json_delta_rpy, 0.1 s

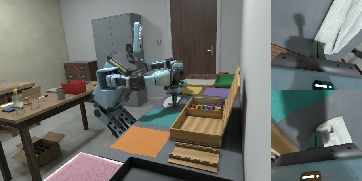R 554 -130 28, -1 -1 -100, -97 23 1, 2. L 545 82 29, 0 0 -100, -97 -25 0, 2. Base. Camera 928 -1428 495, -46 85 -25, 89 45 -9

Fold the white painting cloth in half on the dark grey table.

{"right": {"position": {"x": -0.4, "y": 0.1, "z": 3.6}, "grip": 0.04}, "left": {"position": {"x": -0.1, "y": 0.4, "z": 3.5}, "grip": 0.05}}
